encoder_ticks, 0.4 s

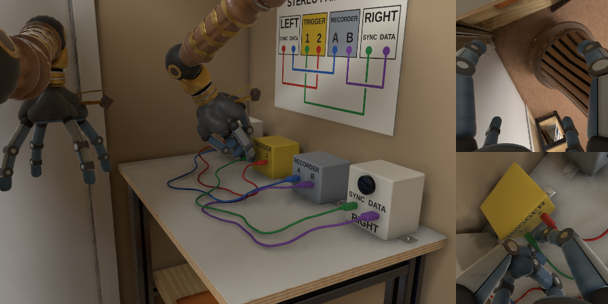R joints 0 73 -117 79 42 -74 -62, 722 95 850, 53 -18 -83, -78 26 -56, 0, tips 0 18 150, 20 0 179, 0 -24 109, -20 0 179. L joints 89 -45 -45 137 -29 -109 36, 313 248 861, -7 -15 -99, 11 -98 14, 195, tips 0 110 179, 110 0 179, 0 -110 179, -110 0 179. Torso joints 463. Base. Camera 1 -575 1127, 68 69 -26, 71 -70 0
2051,2882,715,2946,2531,1203,1346,0,0,18,150,20,0,179,0,-24,109,-20,0,179,3063,1531,1541,3609,1715,806,2461,195,0,110,179,110,0,179,0,-110,179,-110,0,179,463,0,0,2048

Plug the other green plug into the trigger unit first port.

2049,2876,710,2959,2516,1195,1364,0,0,23,144,19,0,178,0,-26,113,-20,0,178,3063,1531,1540,3609,1715,806,2461,195,0,110,179,110,0,179,0,-110,179,-110,0,179,463,0,0,2048
